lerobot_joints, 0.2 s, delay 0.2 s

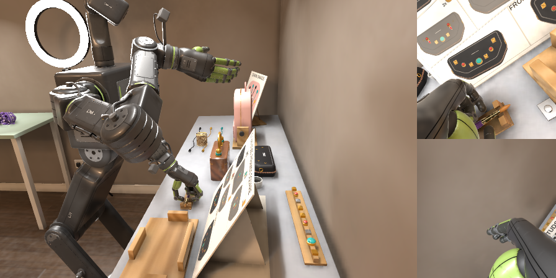R joints 86 38 -51 142 -135 88 -8, 412 -22 509, 45 89 -1, 82 -42 -38, 96, tips 15 -12 123, 21 106 124, 4 106 125, -13 107 122, -28 104 102. L joints 1 6 -64 121 -31 -99 61, 273 -24 10, 0 -3 -100, -99 -10 1, 13, tips 17 -27 107, 17 -66 108, 6 -44 70, -10 -42 62, -22 -40 55. Torso joints 457. Base. Camera 557 -863 577, -21 91 -35, 98 21 -5
{"right_j1.pos": 85.6, "right_j2.pos": 37.5, "right_j3.pos": -50.5, "right_j4.pos": 141.8, "right_j5.pos": -135.4, "right_j6.pos": 88.2, "right_j7.pos": -8.3, "right_grip.pos": 100, "right_thumb_x.pos": 14.9, "right_thumb_y.pos": -12.0, "right_thumb_z.pos": 123.1, "right_index_x.pos": 21.1, "right_index_y.pos": 105.6, "right_index_z.pos": 124.2, "right_middle_x.pos": 3.9, "right_middle_y.pos": 106.3, "right_middle_z.pos": 125.3, "right_ring_x.pos": -12.5, "right_ring_y.pos": 106.7, "right_ring_z.pos": 121.6, "right_little_x.pos": -28.2, "right_little_y.pos": 104.3, "right_little_z.pos": 102.2, "left_j1.pos": 0.5, "left_j2.pos": 5.9, "left_j3.pos": -63.6, "left_j4.pos": 120.6, "left_j5.pos": -30.8, "left_j6.pos": -98.6, "left_j7.pos": 61.1, "left_grip.pos": 13, "left_thumb_x.pos": 17.2, "left_thumb_y.pos": -27.5, "left_thumb_z.pos": 106.8, "left_index_x.pos": 17.3, "left_index_y.pos": -66.3, "left_index_z.pos": 107.9, "left_middle_x.pos": 6.4, "left_middle_y.pos": -44.2, "left_middle_z.pos": 70.5, "left_ring_x.pos": -10.2, "left_ring_y.pos": -41.7, "left_ring_z.pos": 61.6, "left_little_x.pos": -22.0, "left_little_y.pos": -40.2, "left_little_z.pos": 55.4, "t1.pos": 456.6, "forward.pos": 0.0, "left.pos": 0.0, "turn_left.pos": 0.0}

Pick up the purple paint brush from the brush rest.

{"right_j1.pos": 85.5, "right_j2.pos": 37.6, "right_j3.pos": -50.6, "right_j4.pos": 141.9, "right_j5.pos": -135.5, "right_j6.pos": 88.1, "right_j7.pos": -8.2, "right_grip.pos": 100, "right_thumb_x.pos": 14.9, "right_thumb_y.pos": -12.0, "right_thumb_z.pos": 123.1, "right_index_x.pos": 21.1, "right_index_y.pos": 105.6, "right_index_z.pos": 124.2, "right_middle_x.pos": 3.9, "right_middle_y.pos": 106.3, "right_middle_z.pos": 125.3, "right_ring_x.pos": -12.6, "right_ring_y.pos": 106.7, "right_ring_z.pos": 121.6, "right_little_x.pos": -28.2, "right_little_y.pos": 104.3, "right_little_z.pos": 102.2, "left_j1.pos": 1.5, "left_j2.pos": 5.8, "left_j3.pos": -63.9, "left_j4.pos": 122.8, "left_j5.pos": -30.2, "left_j6.pos": -100.9, "left_j7.pos": 60.5, "left_grip.pos": 13, "left_thumb_x.pos": 16.9, "left_thumb_y.pos": -28.0, "left_thumb_z.pos": 106.4, "left_index_x.pos": 16.9, "left_index_y.pos": -66.0, "left_index_z.pos": 107.9, "left_middle_x.pos": 6.4, "left_middle_y.pos": -43.2, "left_middle_z.pos": 74.3, "left_ring_x.pos": -10.2, "left_ring_y.pos": -41.7, "left_ring_z.pos": 64.8, "left_little_x.pos": -21.0, "left_little_y.pos": -38.2, "left_little_z.pos": 58.4, "t1.pos": 457.5, "forward.pos": 0.0, "left.pos": 0.0, "turn_left.pos": 0.0}
